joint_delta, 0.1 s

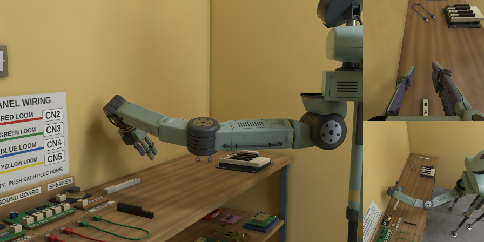R joints -26 86 74 55 61 93 76, 841 -163 101, -22 -63 -74, -95 32 0, 40. Torso joints 618. Base. Camera 302 1360 440, 25 -96 -14, -97 -26 0

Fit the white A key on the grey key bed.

R499500500501500500499500 B510531500
